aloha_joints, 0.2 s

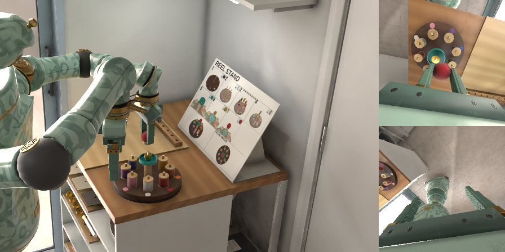R joints 130 42 -93 114 -101 121 -149, 375 -168 366, 0 0 -100, 0 -100 0, 110. L joints 73 60 -63 111 124 -124 -65, 443 307 163, 1 0 -100, -40 92 0, 39. Torso joints 354. Base. Camera 453 -1327 1086, 6 88 -47, 100 -5 5
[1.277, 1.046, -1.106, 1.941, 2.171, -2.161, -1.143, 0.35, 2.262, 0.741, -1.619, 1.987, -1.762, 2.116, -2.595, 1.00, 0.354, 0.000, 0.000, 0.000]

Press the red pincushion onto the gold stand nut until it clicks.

[1.276, 0.994, -1.125, 1.940, 2.148, -2.152, -1.102, 0.00, 2.262, 0.741, -1.618, 1.987, -1.761, 2.116, -2.594, 1.00, 0.353, 0.000, 0.000, 0.000]
